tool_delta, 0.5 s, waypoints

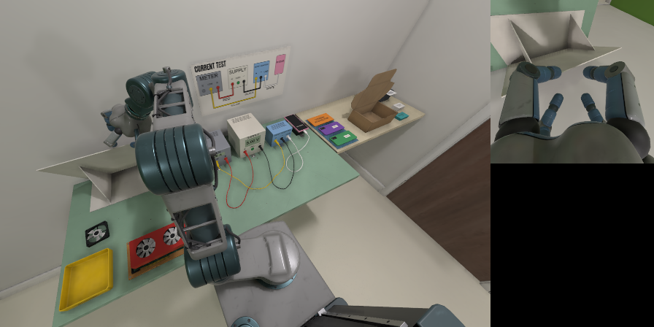R -415 401 442, -69 71 15, -66 -70 27, 59, tips 0 -39 158, 39 0 157, 0 39 158, -39 0 157. Base. Head -28 51. Camera 736, 0 78 62, 100 0 0

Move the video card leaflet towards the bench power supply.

R513508606503504485499i500500500m500500500r500500500 B500500500 E501500
